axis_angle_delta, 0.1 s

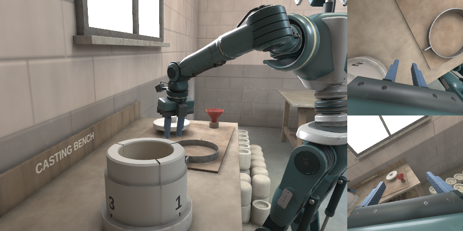R 278 -388 385, 82 52 -22, 48 -85 -20, 110. L 239 531 163, 18 -2 -98, -15 -99 0, 34. Base. Camera -453 1074 434, 76 -60 -23, -62 -79 1

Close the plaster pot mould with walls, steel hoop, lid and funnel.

right position: 0.0 0.0 0.0
left position: 0.9 -2.1 -1.7; rotation: 0.05 0.19 -0.98 9.2
base: 0.0 0.0 0.0
